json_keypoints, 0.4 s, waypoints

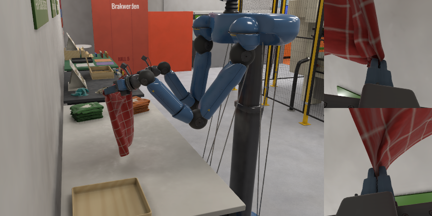R 537 -240 417, 93 -23 -27, 28 95 16, 6. L 672 -4 417, 74 -57 -37, 67 70 26, 2. Base. Camera 830 1440 800, -27 -91 -31, -96 29 0
{"right": {"points": [424.8, -212.0, 450.0, 533.0, -252.3, 415.0, 540.4, -227.4, 419.1]}, "left": {"points": [583.8, 64.0, 461.7, 679.4, 3.6, 420.0, 664.7, -11.7, 414.2]}, "base": [0.0, 0.0, 0.000]}

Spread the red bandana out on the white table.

{"right": {"points": [431.8, -208.7, 450.3, 531.8, -265.7, 413.7, 542.7, -240.9, 415.0]}, "left": {"points": [592.6, 59.7, 463.8, 683.0, -3.4, 415.5, 668.6, -19.3, 413.9]}, "base": [0.0, 0.1, 0.000]}
